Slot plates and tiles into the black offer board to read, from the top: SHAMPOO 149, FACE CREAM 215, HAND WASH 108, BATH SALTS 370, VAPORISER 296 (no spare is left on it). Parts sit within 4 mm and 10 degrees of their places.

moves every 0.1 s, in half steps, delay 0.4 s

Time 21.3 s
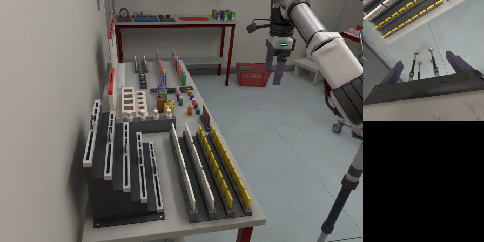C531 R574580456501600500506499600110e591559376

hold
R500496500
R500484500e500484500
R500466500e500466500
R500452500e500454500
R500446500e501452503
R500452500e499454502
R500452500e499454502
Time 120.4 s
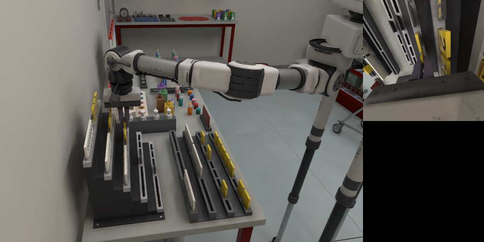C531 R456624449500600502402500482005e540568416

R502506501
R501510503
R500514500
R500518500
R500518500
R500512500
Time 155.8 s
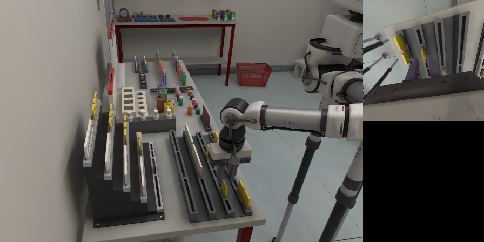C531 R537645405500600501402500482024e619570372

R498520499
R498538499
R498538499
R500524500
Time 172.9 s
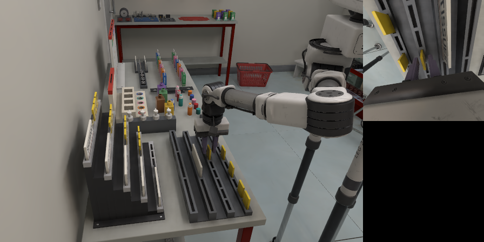C531 R528653450500600500402500482024e580571380

R500500500
hold
hold
hold
hold
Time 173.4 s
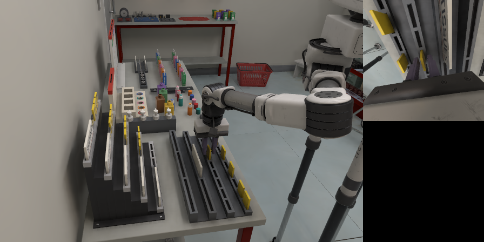C531 R528653450500600500402500482007e580571380

hold
R500478500
R498456499
R487432496
R468422494
R433426487
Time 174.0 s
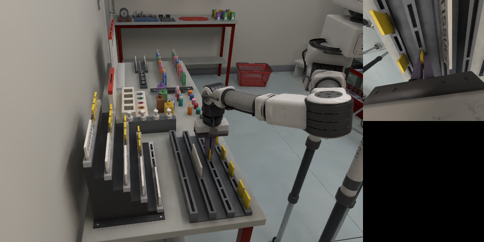C531 R528651450500600500402500482005e580571380

R403442482
R383466478
R377490478
R375514477
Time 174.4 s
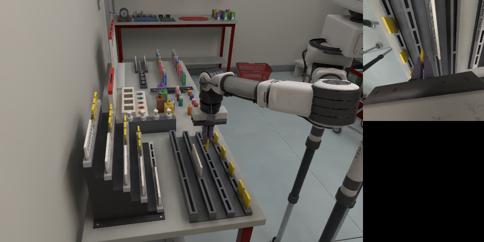C531 R522637449500600501402500482005e580563382

R379532477
R399546481
R423552486
R451552491
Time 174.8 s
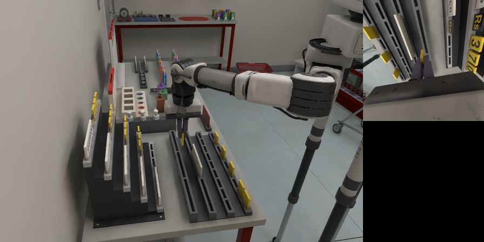C531 R497633445501600501402501482005e567565388

R473548493
R490538497
R498526499
R500516500
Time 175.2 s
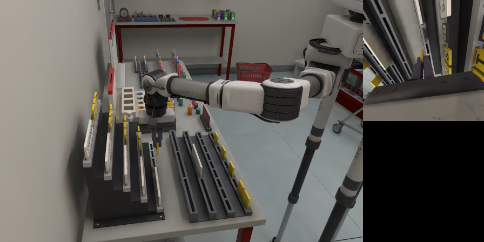C531 R481642442501600502402501482005e556572395

R500510500
hold
hold
hold
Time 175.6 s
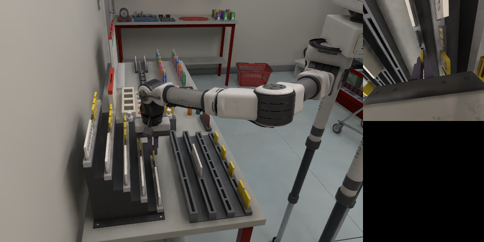C531 R479648442500600501402500482005e555575396

R500502500
R500506500
R500510500
R500514500
R500516500
R500518500
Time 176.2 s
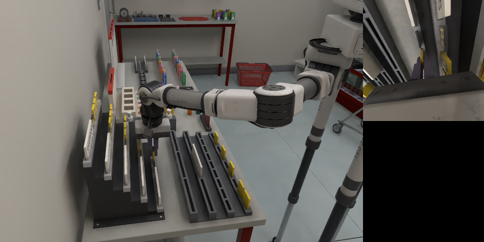C531 R479649442500600501402500482005e555575396

R500512500
hold
hold
R500500500500500500519
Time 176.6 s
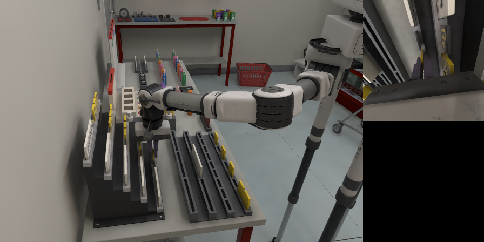C531 R479652442500600501402500482005e555577396

hold
hold
hold
hold
hold
